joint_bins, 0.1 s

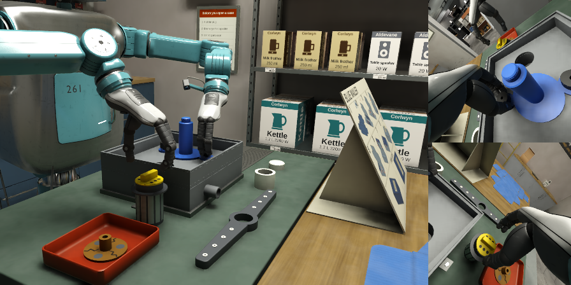R joints 92 53 -87 121 -129 77 -109, 515 -201 131, 0 0 -100, 100 1 0, 68, tips 15 5 124, 23 88 126, 6 88 125. L joints 92 31 -91 97 84 -49 -1, 515 31 98, 0 0 -100, -40 92 0, 20, tips 16 -28 125, 24 -63 126, 6 -64 125. Torso joints 270. Base. Camera 932 -725 348, -45 85 -26, 88 47 3

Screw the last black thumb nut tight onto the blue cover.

128 128 128 128 128 128 128 180 128 128 128 128 128 128 128 128 128 124 122 136 111 154 113 76 14 128 128 128 128 128 128 128 128 128 128 128 128 128
